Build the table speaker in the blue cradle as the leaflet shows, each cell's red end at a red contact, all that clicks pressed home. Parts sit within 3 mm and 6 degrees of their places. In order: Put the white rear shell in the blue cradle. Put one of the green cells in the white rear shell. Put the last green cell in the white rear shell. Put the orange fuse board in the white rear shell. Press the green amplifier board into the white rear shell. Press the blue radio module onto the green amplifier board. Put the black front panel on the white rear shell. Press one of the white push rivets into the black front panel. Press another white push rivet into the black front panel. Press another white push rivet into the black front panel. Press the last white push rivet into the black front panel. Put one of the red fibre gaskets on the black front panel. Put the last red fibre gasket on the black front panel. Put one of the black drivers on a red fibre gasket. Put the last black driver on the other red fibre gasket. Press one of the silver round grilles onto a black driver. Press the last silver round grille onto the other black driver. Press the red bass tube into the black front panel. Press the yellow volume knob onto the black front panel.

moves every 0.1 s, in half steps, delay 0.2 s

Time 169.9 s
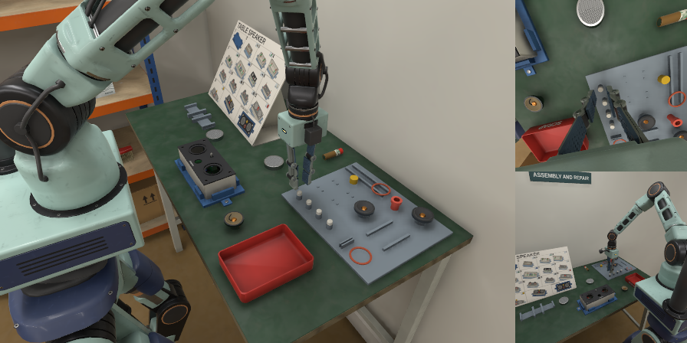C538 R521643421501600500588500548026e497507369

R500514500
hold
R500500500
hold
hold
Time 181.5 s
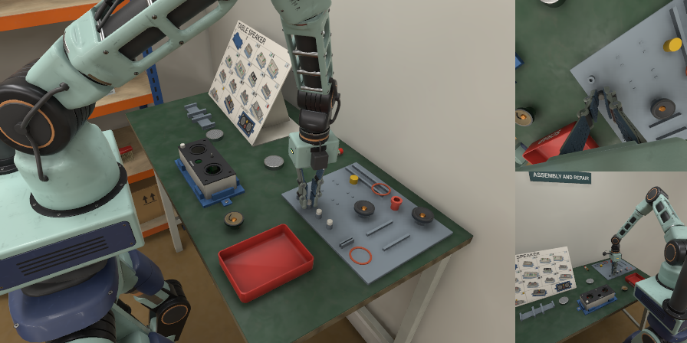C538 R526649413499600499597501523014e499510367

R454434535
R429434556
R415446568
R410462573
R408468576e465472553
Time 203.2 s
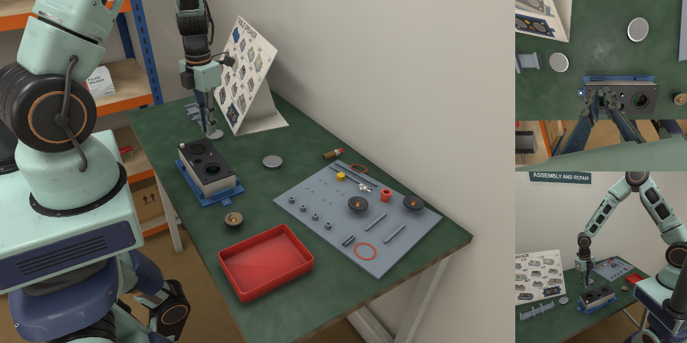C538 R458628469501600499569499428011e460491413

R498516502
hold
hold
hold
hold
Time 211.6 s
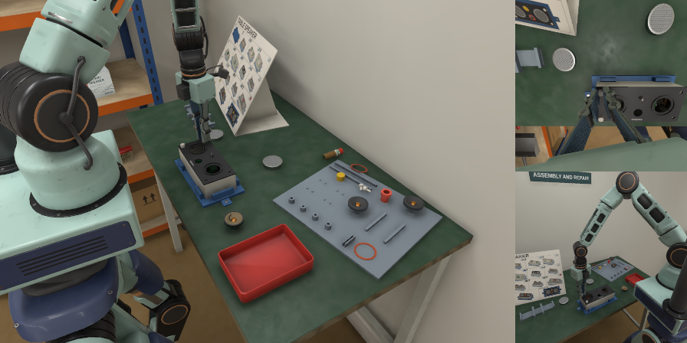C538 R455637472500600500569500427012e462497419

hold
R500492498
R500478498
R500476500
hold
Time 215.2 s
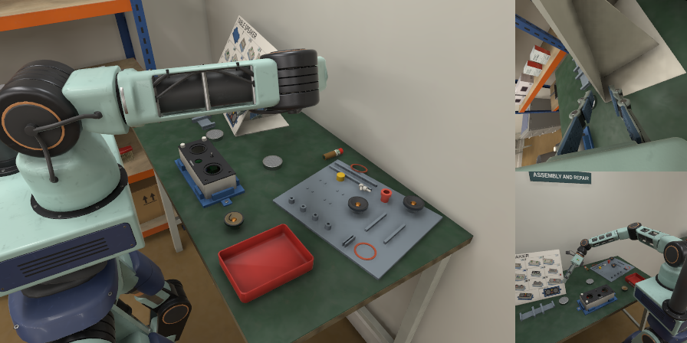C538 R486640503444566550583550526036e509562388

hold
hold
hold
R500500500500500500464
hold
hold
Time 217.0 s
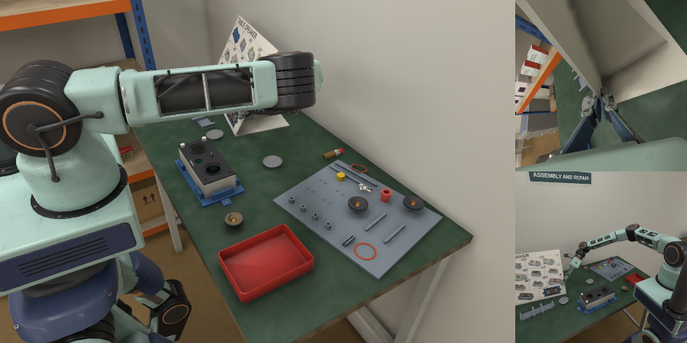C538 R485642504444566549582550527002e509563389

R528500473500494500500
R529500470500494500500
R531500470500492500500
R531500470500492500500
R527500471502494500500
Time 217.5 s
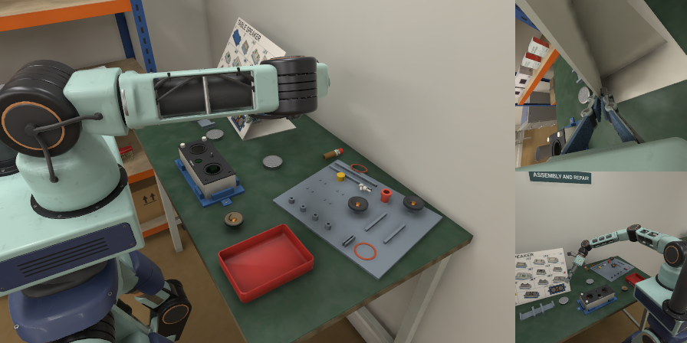C538 R492642497441567545580550532002e509564387

R524500475502494500500
R519500480
R514500487502496500500e500512490
R510500490e501512494
hold
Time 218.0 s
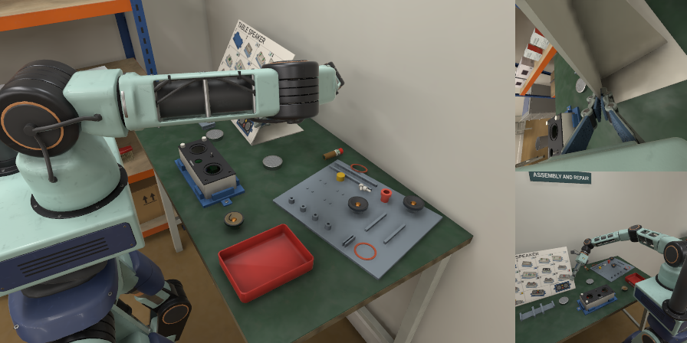C538 R497642491439567542579550537002e510565385

hold
hold
R500500500500500500524
hold
hold
hold
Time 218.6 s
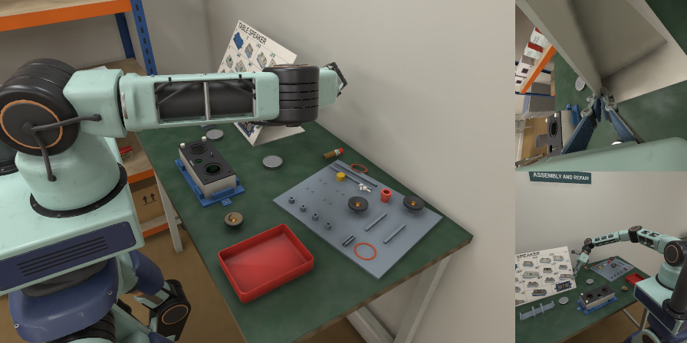C538 R498642490438567541579550537012e510565385

hold
hold
R507492495
R518480489
R531468480
R538460475
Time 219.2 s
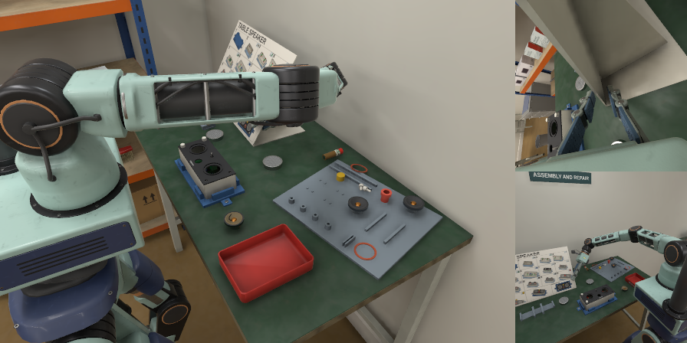C538 R499640490438567542579550537030e510564384

R536464477
R525474483
R514484489
hold
hold
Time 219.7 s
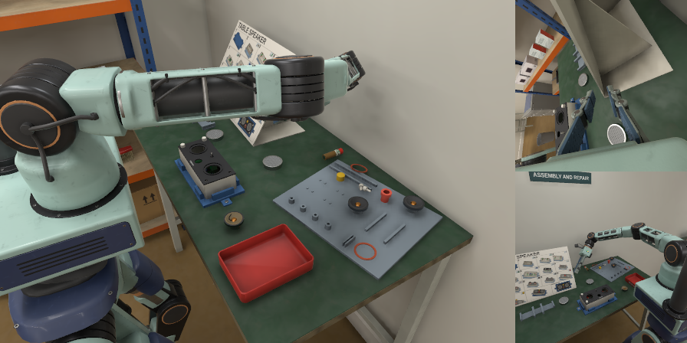C538 R507632484438567542579550537030e511560380

hold
hold
R512492488488512502494
R526484475474524505500
R543486458459540508500
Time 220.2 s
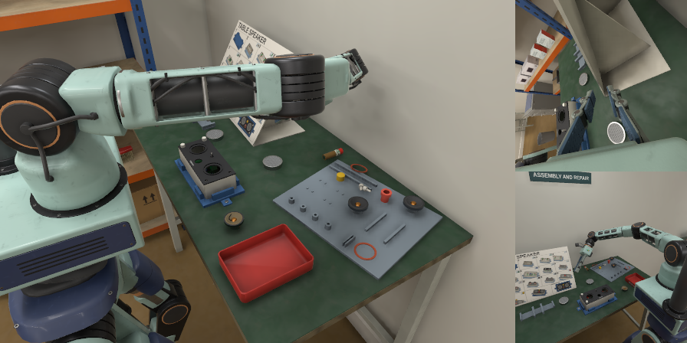C538 R508631483439568541579551533029e511558379

R553496447447552510500
R560502440443560510500
R562504438443564509500e493444493
R564506437444568506500e491446496
R560510440450568503500e490450500
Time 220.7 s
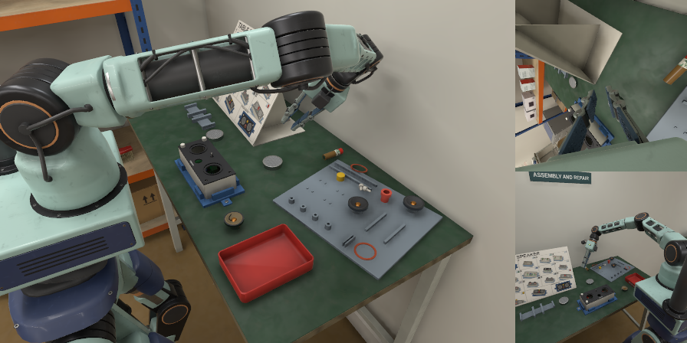C538 R523629468452581533574558465024e511543376

R560512440453570500500e488452502
R562512440453574498500e487456506
R560512440457574498500
R560514440462576495500
R562514440464580492500
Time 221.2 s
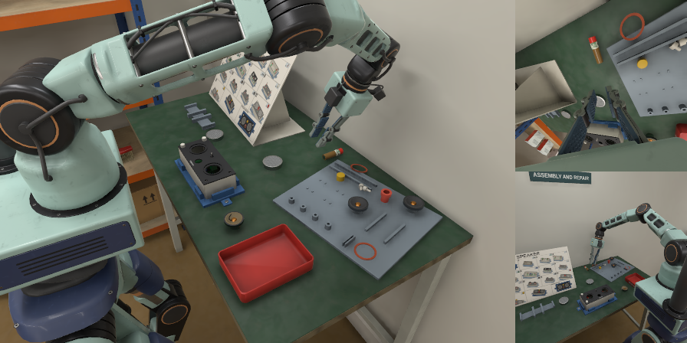C538 R540632452470593521527529408024e508531377

R562516440468580492500
R562520440472580489500
R562522438473580487500
R559524442477576486500e491492516
R552526450483568485500
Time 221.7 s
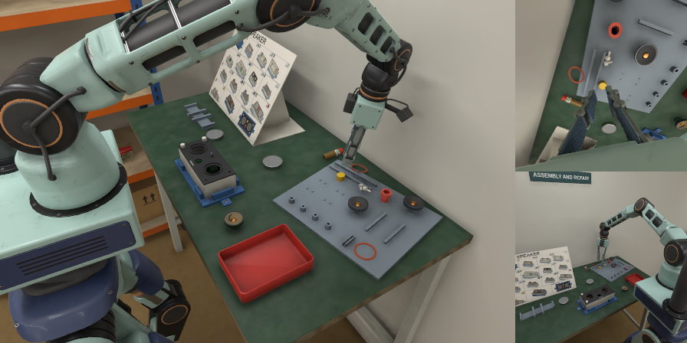C538 R557637435489599508455502411024e504524382

R536526463488550488500
R522524478492532491500
R511516492497514494500
hold
hold
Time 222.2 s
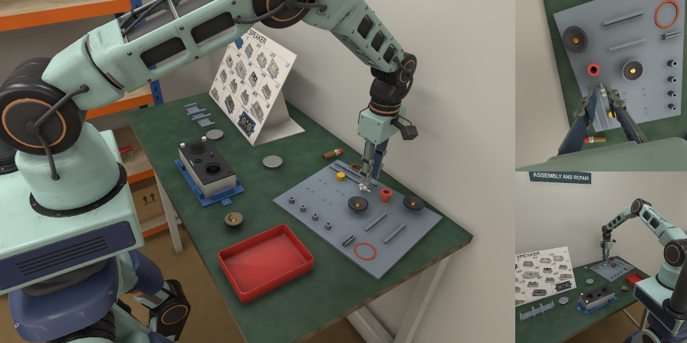C538 R566643426500600500423500436024e504525386

hold
hold
R501516494500496500493
R500532490500492502500
R501534492500494502500
R502522498
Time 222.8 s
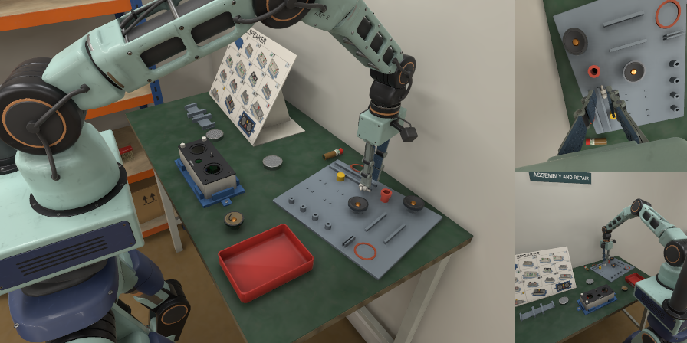C538 R566646425500600500425500434022e505527385

hold
R500502500
hold
hold
R500500500500500500492
hold
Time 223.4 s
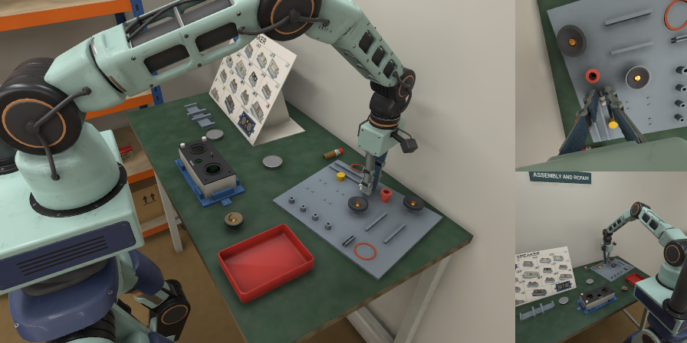C538 R566650424500600500426500433017e506529385

hold
hold
hold
hold
R498500500
R498498500
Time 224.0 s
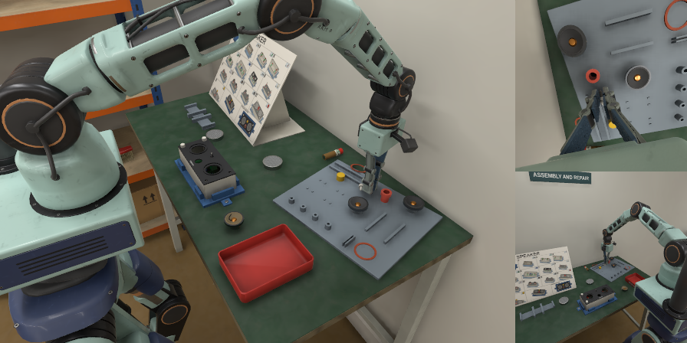C538 R566649424500600500426500433009e506529385

R500496500
R502492500
R502486500
R500484500
R500488500
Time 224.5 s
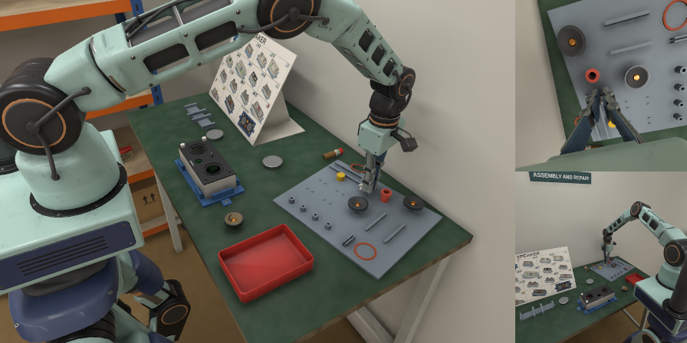C538 R566648424500600500426500433008e505528385

hold
hold
R500500500
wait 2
R500500500500500500509
hold
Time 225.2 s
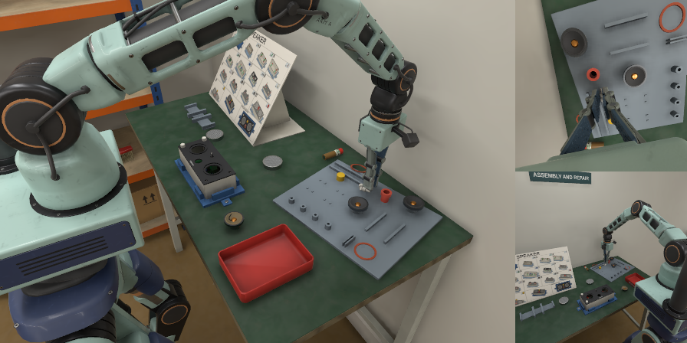C538 R566646424500600500426500433008e505527385

hold
hold
R500506500
R500516500
R500522500
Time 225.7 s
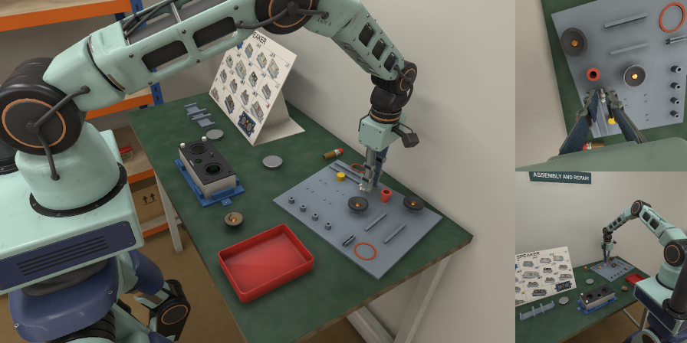C538 R566646424500600500426500433017e505527385

R500520500
R500512500
hold
hold
hold
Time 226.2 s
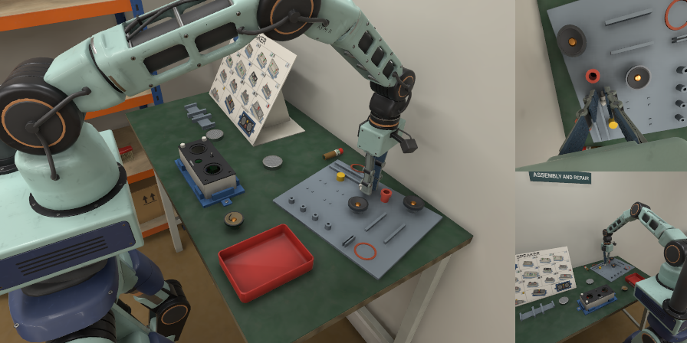C538 R566650425500600500426500433017e505529386

R498500498
R500494498
R508494490
R515496483
R510504486
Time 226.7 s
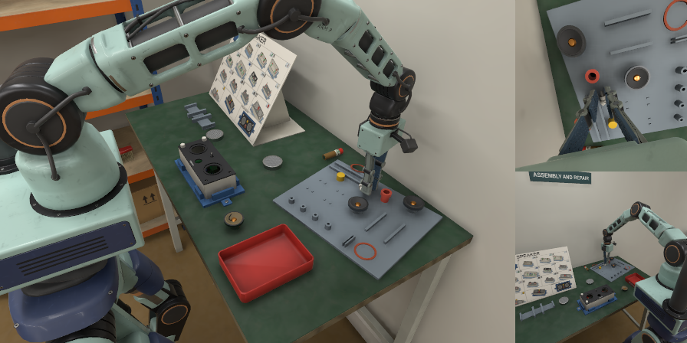C538 R566649424500600500426500433017e505529385

R503510495
R500512502
R500510502
R500506500
hold
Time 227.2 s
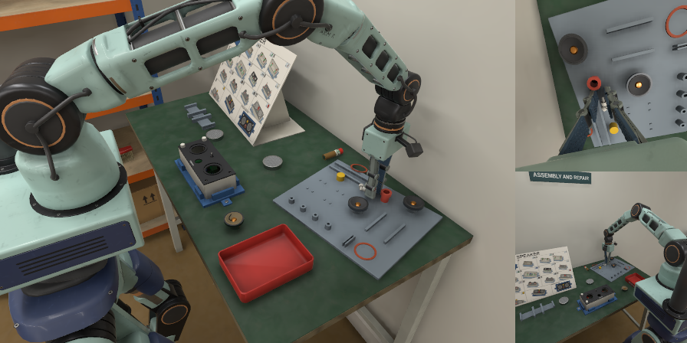C538 R568651422500600500426500433017e506531384

hold
hold
R500500500500500500483
hold
hold
hold
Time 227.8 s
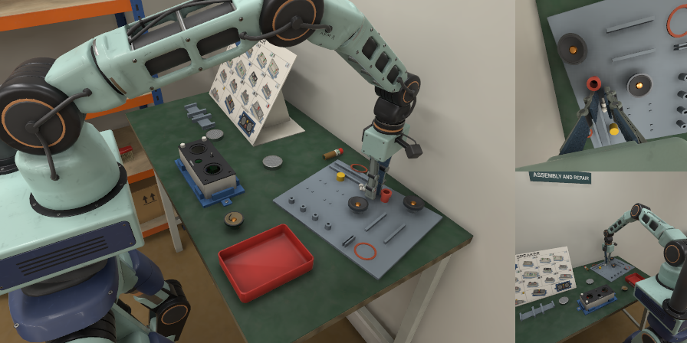C538 R568651422500600500426500433005e506531384

hold
hold
hold
hold
R500498500
R500496500
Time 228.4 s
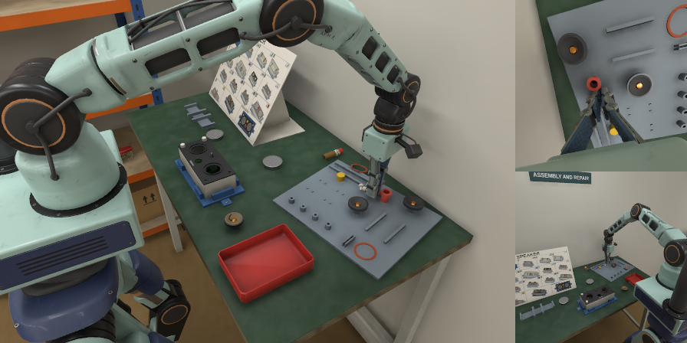C538 R568651422500600500426500433004e506531384

R500494500
R500488500
R500484500
R500484500
R500488500
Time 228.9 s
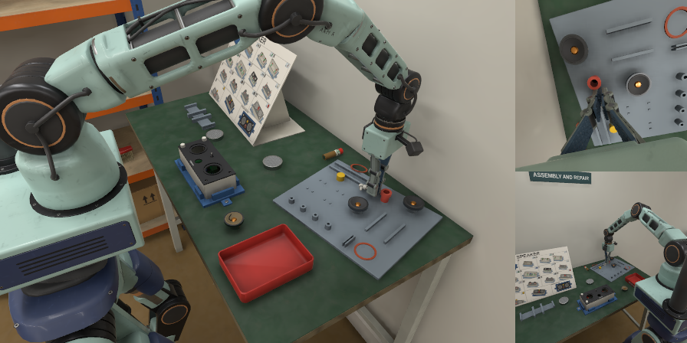C538 R568649422500600500426500433004e506529384

hold
hold
hold
R491498496e498490490
R480494491e496478487
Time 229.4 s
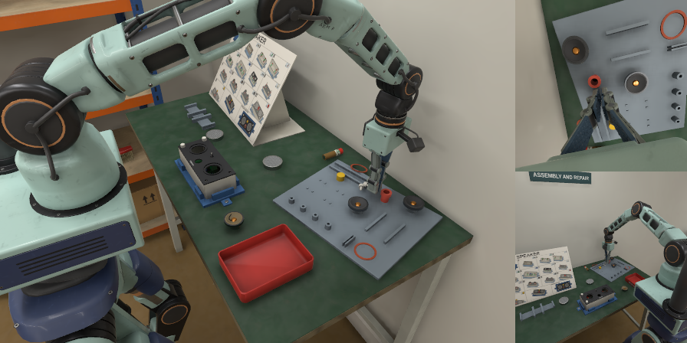C538 R568647422500600500426500433004e506528384

R466494494e491470494
R453496498e485464497
R437498501e480456500
R427498499e478452500
R422500484e477450494
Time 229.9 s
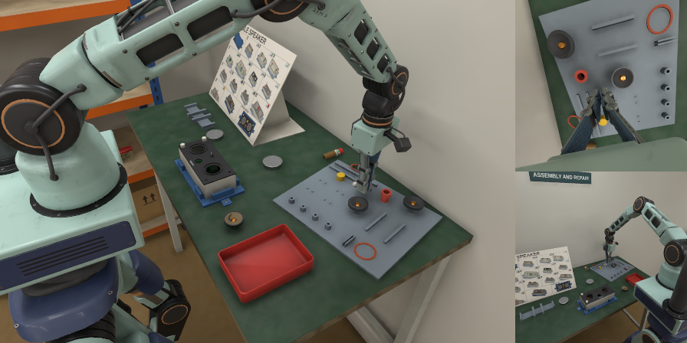C538 R557646421500600500426500433004e502519382

R425504467e477454488
R436508461e483466485
R451512464e488478488
R469516475e497492492
R481518485
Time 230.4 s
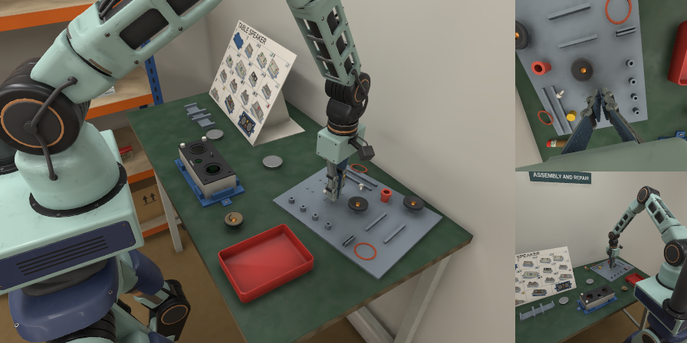C538 R539648414500600500426501433004e497508380

R493516493
R498510498
R500506500
hold
hold
